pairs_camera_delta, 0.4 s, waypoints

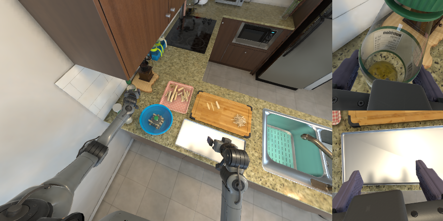R 292 175 643, 13 -4 99, 97 23 -12, 94. L -272 -155 939, -18 -45 87, 98 -19 10, 88. Base. Head 15 63. Camera 1814, 0 -45 -89

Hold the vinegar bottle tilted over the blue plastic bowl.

R: position x=+0 y=+0 z=+0 | L: position x=-1 y=+0 z=-1 rotation rx=-0.1 ry=-0.1 rz=+0.0 grip=-10 | base forward=+0 left=-1 turn_left=+0.0
